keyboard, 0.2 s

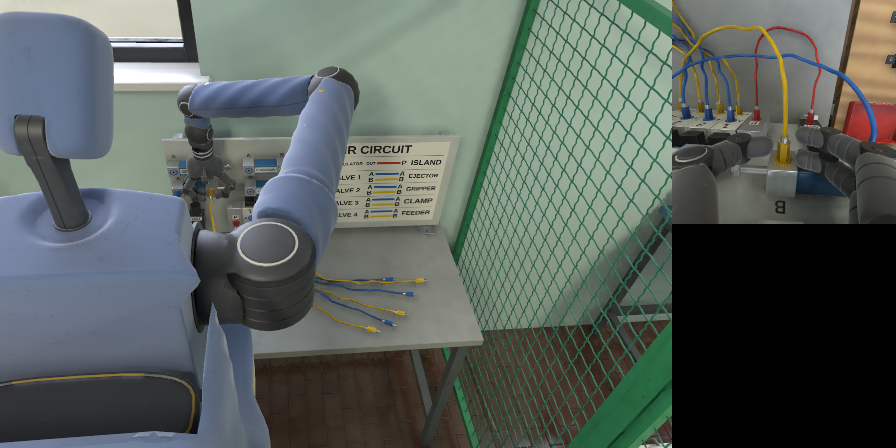R -346 1053 1252, 0 100 9, -99 1 -11, 24, tips 0 -24 158, 15 22 160, -15 25 160. Base. Camera 1289, 3 68 74, 100 -5 0

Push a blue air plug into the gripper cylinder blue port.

> r8 s5 x1 middle 0 -4 0
